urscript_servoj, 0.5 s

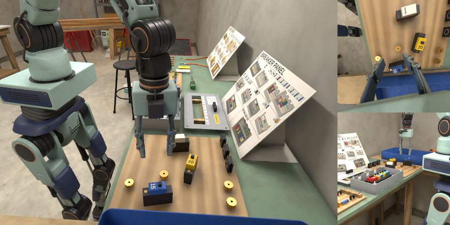R joints 21 33 -5 105 5 43 43, 468 -200 128, 0 1 -100, 95 32 0, 58. Torso joints 452. Base. Camera 580 -583 486, -17 83 -53, 98 21 1
servoj([0.3610, 0.5735, -0.0891, 1.8363, 0.0810, 0.7419, 0.7497])
rq_move(148)
set_torso([0.452])
set_base([0.000, 0.000, 0.0000])

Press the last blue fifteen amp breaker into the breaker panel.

servoj([0.4654, 0.6980, -0.0875, 1.6613, 0.0857, 0.7831, 0.6210])
